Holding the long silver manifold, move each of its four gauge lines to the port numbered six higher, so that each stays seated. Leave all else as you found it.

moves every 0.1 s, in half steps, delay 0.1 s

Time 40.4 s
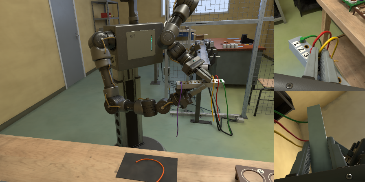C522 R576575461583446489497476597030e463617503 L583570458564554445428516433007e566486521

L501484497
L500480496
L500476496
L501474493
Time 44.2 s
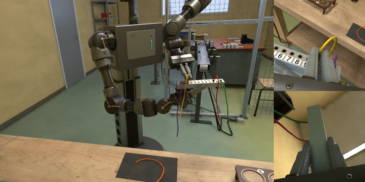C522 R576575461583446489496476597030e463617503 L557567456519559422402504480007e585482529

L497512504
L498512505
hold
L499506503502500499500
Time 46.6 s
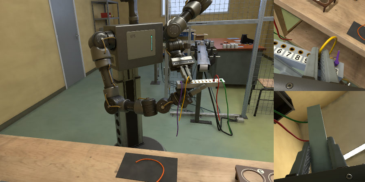C522 R576574461584446490496476597030e463616503 L557569456518560422402503480007e585483528

hold
L500500500500500500500
hold
hold
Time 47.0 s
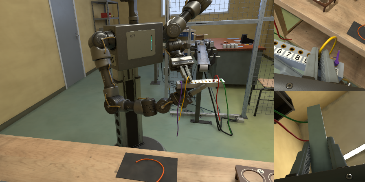C522 R576574461584446490496476597030e463616503 L557570456518560422402503480007e585483528

hold
L499496503500500500510
L499496503500500500507
hold
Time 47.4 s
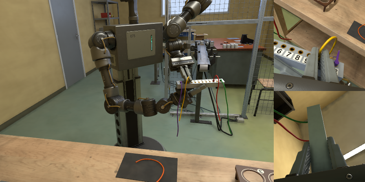C522 R576574461584446489497476597030e463616503 L557570456518560422402503479007e585483528

hold
hold
hold
hold
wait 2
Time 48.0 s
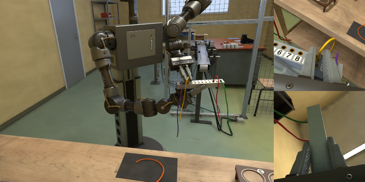C522 R576575461583446489496476597030e463616503 L557569456518560422402503480014e585483528

L498494505
L498486513
L504478520498506501500
L511476524497512504500
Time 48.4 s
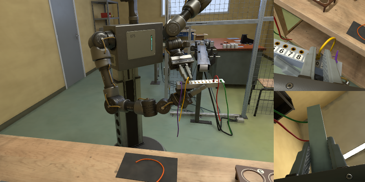C522 R576575461583446489496476597030e463616503 L557567458518560422402503480014e585482529

L527482520500522504500
L541490512501530506500
L549494507500534509500
L552496504499536512500
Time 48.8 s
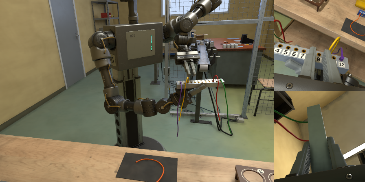C522 R576575461583446489497476597030e463616503 L564564461499560420400498500014e611486543

L551494502499538510500e616564588
L552494504499538510500e591554585
L552494504499538510500
L550494505497538511500
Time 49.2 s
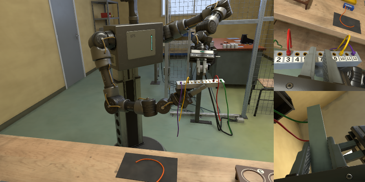C522 R576575461583446489496476597030e463616503 L574563462477559423403492523014e627494556

L553494505497538511500
L553494505499536510500
L548496504500534509500
L539502501500532509500
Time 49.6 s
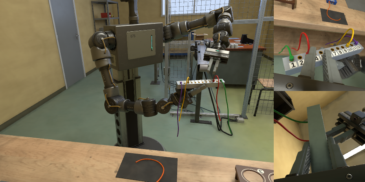C522 R576575461583446489497476597030e463617503 L585562463453556431413486548014e636503567

L523510497499526507500
L506520490500516504500
L493522488499508503500
L487520489
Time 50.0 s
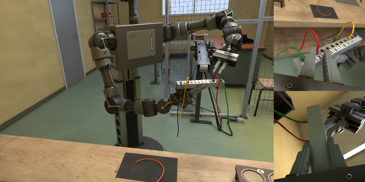C522 R576575461583446489497476597030e463617503 L590565461440554440423483561014e637508566

L489510492
L495504498
hold
hold
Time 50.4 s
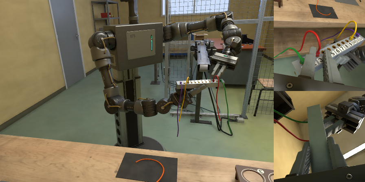C522 R576575461583446489496476597030e463617503 L588567460440553440423482562014e637511564

L497502499
L495506496501502497500
L492510493
L491512491
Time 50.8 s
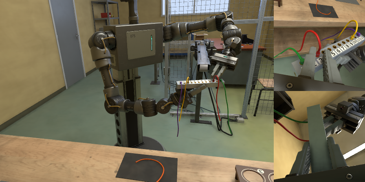C522 R576575461583446489497476597030e463617503 L587568460440554441424483562014e636511563

L491510491
L493506495
hold
L498500501
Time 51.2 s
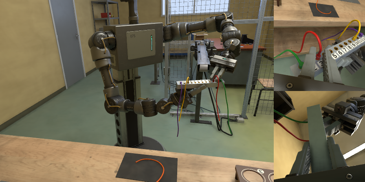C522 R576575461583446489496476597030e463617503 L586570458440554441424483562014e636512561

L500500500500500500486
hold
L498500501
hold
hold
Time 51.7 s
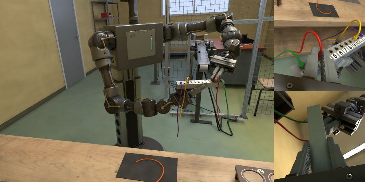C522 R576575461583446489496476597030e463617503 L586570458440554441424483562007e635512561

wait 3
L498494501
L499490498499500498500
L498484496
L498480496499500498500
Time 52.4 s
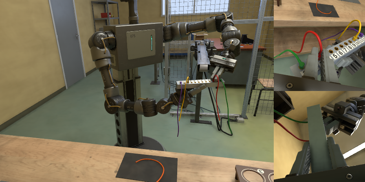C522 R576574461583445490496476597030e463616503 L586570458440554441423484562007e635511561

L499476494
L499472494
L500474496
L497486499501500502500e496490497
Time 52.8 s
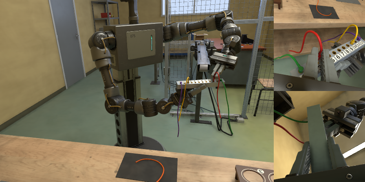C522 R576575461583446489497475597030e463617503 L586565456441555441423485562007e635509560

L486492499e494492494
L470498498e493494490
L447500499e490494485
L428500498
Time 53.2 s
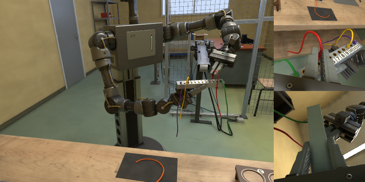C522 R576575461583446489496476597030e463617503 L581564456440554441423484562007e633507558

L418500499
L416502500499500503500
L433506502
L454510502
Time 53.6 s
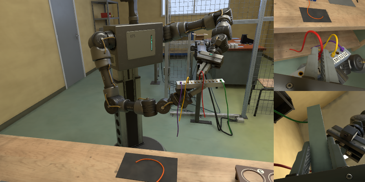C522 R576575461583446489496476597030e463617503 L567564455440554441424483562007e630507554

L477510503500500500500
L491510505
hold
hold
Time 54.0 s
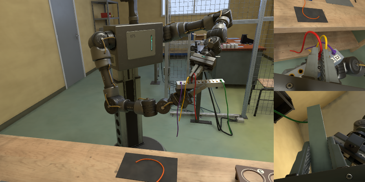C522 R576575461583446489496476597030e463617503 L560566456440554441424483562007e629508551

hold
hold
hold
hold
